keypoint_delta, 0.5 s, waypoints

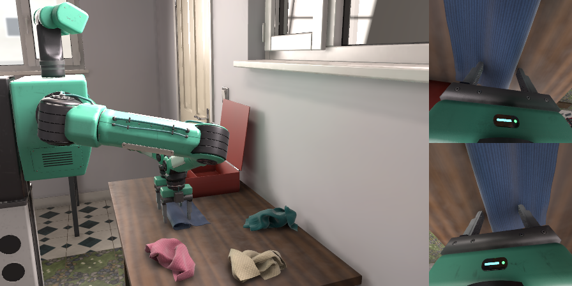R -148 600 1327, 0 100 0, 94 1 33, 80. L -191 601 1457, 0 100 0, -94 0 -34, 77. Base. Camera 618, 0 23 97, 100 2 0

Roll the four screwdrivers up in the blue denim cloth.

R499501499513500507491499497 L500500500511500504489500496 B500500500
